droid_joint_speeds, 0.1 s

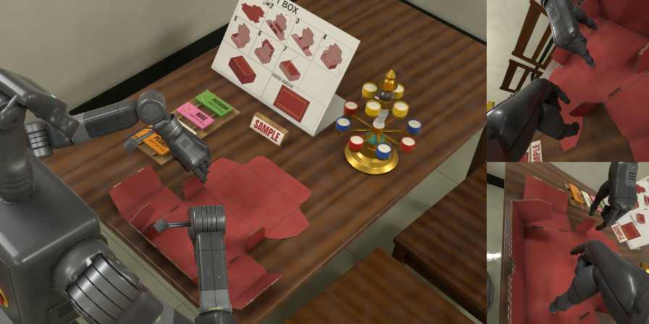R joints 29 22 -46 109 37 -72 -1, 406 -18 30, -1 0 -100, 59 81 -1, 72, tips 15 -12 123, 15 107 123, 6 43 74, -10 40 66, -22 39 60. L joints 41 29 -37 90 66 -71 -61, 522 119 75, 30 1 -95, -5 100 0, 26, tips 15 -18 125, 15 -74 125, 6 -43 75, -10 -40 66, -21 -39 59. Torso joints 287. Base. Camera -335 -858 1468, 51 48 -72, 72 -69 5

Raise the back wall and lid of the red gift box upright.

[-0.30, -0.51, -0.01, 0.12, -1.42, -0.50, 1.31, 0.25, 0.000, 0.000, 0.000, 0.000, 0.000, 0.000, 0.000, 0.000, 0.000, 0.000, 0.000, 0.000, 0.000, 0.000, 0.000, -0.04, -0.02, -0.01, -0.05, -0.01, 0.06, -0.05, 0.76, 0.000, 0.000, 0.000, 0.000, 0.017, 0.001, 0.000, 0.000, 0.000, 0.000, 0.000, 0.000, 0.000, 0.000, 0.000, -0.003, 0.000, 0.000, 0.00]
